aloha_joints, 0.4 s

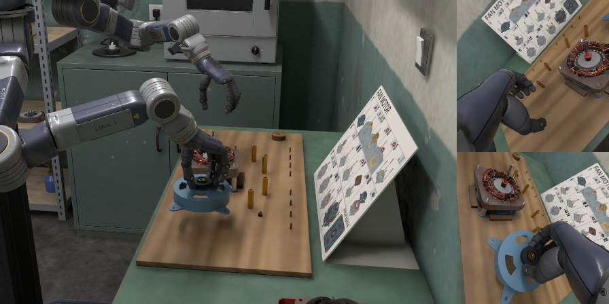R joints 66 59 -81 98 73 -68 -22, 487 -216 122, 0 0 -100, 68 73 0, 35, tips 15 22 124, 21 72 126, 4 72 125, -13 65 122, -28 67 109. L joints 63 67 -86 113 54 -66 29, 478 174 159, 0 -6 -100, -94 34 -2, 56, tips 15 -11 124, 21 -82 125, 4 -82 125, -13 -82 122, -27 -85 109. Torso joints 644. Base. Camera 635 -1278 643, -8 92 -39, 100 9 2
[1.104, 1.163, -1.509, 1.968, 0.949, -1.155, 0.507, 0.58, 0.015, -0.011, 0.124, 0.021, -0.082, 0.125, 0.004, -0.082, 0.125, -0.013, -0.082, 0.122, -0.027, -0.085, 0.109, 1.160, 1.031, -1.412, 1.717, 1.279, -1.179, -0.390, 0.36, 0.015, 0.022, 0.124, 0.021, 0.072, 0.126, 0.004, 0.072, 0.125, -0.013, 0.065, 0.122, -0.028, 0.067, 0.109, 0.644, 0.000, 0.000, 0.000]

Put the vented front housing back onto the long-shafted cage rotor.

[1.107, 1.159, -1.513, 1.966, 0.945, -1.152, 0.505, 0.58, 0.015, -0.011, 0.124, 0.021, -0.082, 0.125, 0.004, -0.082, 0.125, -0.013, -0.082, 0.122, -0.027, -0.085, 0.109, 1.078, 1.191, -1.275, 1.770, 1.387, -1.291, -0.244, 0.21, 0.017, 0.045, 0.118, 0.020, 0.057, 0.122, 0.004, 0.064, 0.123, -0.013, 0.065, 0.122, -0.028, 0.067, 0.109, 0.646, 0.000, 0.000, 0.000]
